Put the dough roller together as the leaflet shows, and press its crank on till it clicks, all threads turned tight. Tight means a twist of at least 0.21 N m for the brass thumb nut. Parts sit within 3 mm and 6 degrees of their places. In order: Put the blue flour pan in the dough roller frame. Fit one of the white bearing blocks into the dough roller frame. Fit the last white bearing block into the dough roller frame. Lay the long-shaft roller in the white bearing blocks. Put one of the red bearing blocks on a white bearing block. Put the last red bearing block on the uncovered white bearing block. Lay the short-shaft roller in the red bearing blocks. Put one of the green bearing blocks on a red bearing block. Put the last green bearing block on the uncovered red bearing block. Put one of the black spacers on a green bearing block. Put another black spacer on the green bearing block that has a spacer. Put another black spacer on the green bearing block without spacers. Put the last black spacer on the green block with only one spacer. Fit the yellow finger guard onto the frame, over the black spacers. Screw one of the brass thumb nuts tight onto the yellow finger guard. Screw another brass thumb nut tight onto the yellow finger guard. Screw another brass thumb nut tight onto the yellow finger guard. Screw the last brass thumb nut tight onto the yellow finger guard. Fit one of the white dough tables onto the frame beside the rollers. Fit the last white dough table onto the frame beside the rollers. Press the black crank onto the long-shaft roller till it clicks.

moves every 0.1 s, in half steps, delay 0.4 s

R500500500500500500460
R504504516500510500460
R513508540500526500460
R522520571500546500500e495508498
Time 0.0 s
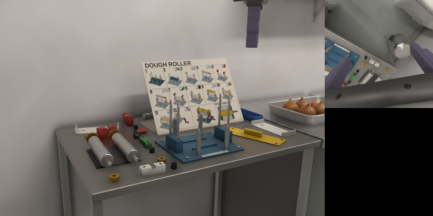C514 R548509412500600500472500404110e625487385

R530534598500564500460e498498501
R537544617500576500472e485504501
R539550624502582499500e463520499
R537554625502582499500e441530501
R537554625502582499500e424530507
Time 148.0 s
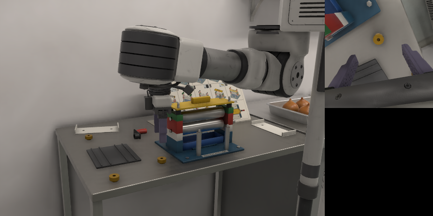C514 R500581468501600499520499402082e496510379

hold
hold
R499522498500500500463
R500544500
R500548500
R500536500
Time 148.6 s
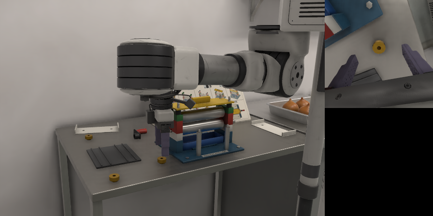C514 R501589468501600500522500402082e494515380

R500520500
hold
hold
hold
hold
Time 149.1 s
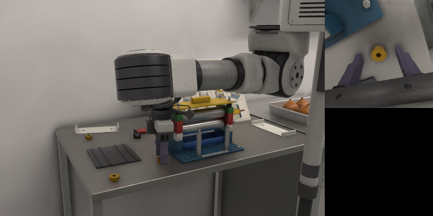C514 R501597468501600500522500402052e493520381

hold
R500500500500500500460
R500500500500500500460
R500500500500500500460
hold
R500500500500500500466
hold
R500484500e501482497
R500456500
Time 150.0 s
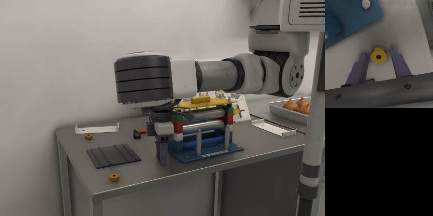C514 R501598468501600500522500402034e493521381

R501422502500498500500
R505394507500494500500
R509380512500488500500e508436505
R516376520500482500500e504430518
R524382532500472500500e497430533
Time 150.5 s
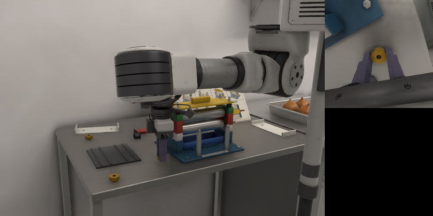C514 R501594468500600500522500402026e494518380

R534390545499462498500e492426548
R538412552499456498500e490430559
R539438554500454500500e480460563
R534466547500460500500e474488557
R523492534502472499500
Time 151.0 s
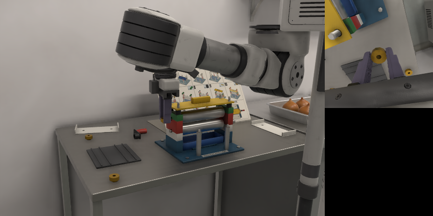C514 R504564473500600500535500406026e495502383

R513504519502484499500
R507504506500492500500
hold
hold
hold
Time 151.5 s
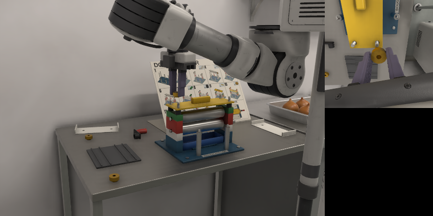C514 R512550485500600500565500424026e491492397

R498510501
R498520501502500499500
R501524502
R500522500
R500518500
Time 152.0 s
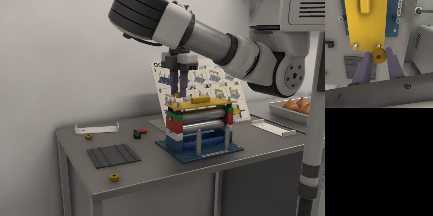C514 R513551485500600500568500426026e490491398

R500516500
R500510500
hold
hold
hold
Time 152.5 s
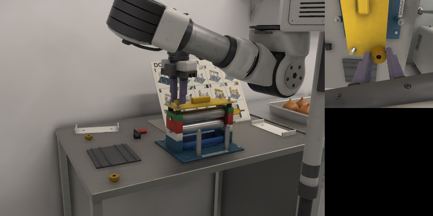C514 R513557486501600500568500426026e489494398

R500502500500502500500
R500504500500512500500
R500504500500552500500
R500504500500594500500
R500504500500614500500e481550507
R500504500500620500500
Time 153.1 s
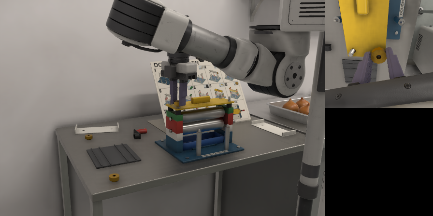C514 R513558485501600500567500425026e489494399

R500504500500620500500
R500502500501620502500e486548509
R500502500503620501500
R500502500502620499500e492540507
R500502500500620500500e496512501
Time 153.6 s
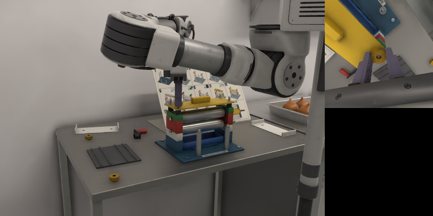C514 R513558486501600500486500401025e485504400

R500502500500620500500e497506499
R500502500502620499500e502496493
R500502500503620501500e501502497
R499502498503620501500e502500495
R499502498501620502500e502496499
